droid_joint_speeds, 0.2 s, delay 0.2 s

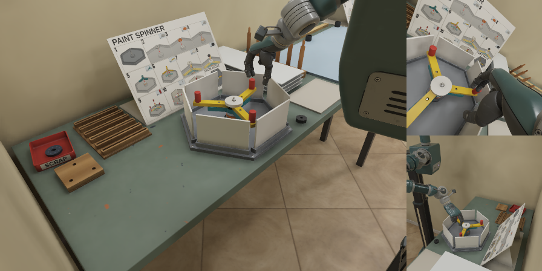R joints 43 92 -77 131 24 -56 92, 395 -354 148, 4 1 -100, 91 -42 3, 50, tips 14 15 125, 24 80 126, 6 81 126, -10 40 64, -21 37 65. Torso joints 859. Base. Camera 70 386 529, 47 -64 -60, -82 -56 -5

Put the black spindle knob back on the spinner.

[0.05, 0.54, -0.53, 0.20, -0.36, 0.16, 0.56, 0.46, 0.000, 0.000, 0.000, 0.000, 0.000, 0.000, 0.000, 0.000, 0.000, 0.000, 0.000, 0.000, -0.004, 0.001, -0.008, 0.000, 0.000, 0.000, 0.00]
